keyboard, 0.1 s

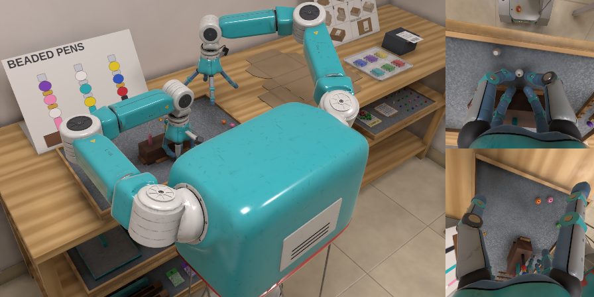R -3 783 1220, 1 100 0, 18 0 -98, 126, tips 0 -72 123, 92 0 112, 0 72 123, -95 0 110. L -83 872 993, 2 100 0, 0 0 -100, 24, tips 0 19 123, 19 0 123, 0 -19 123, -19 0 123. Base. Camera 930, 4 65 76, 100 -6 0

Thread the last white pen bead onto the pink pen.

R> x19 middle 0 -2 0 L> d2 f8 s2 x1
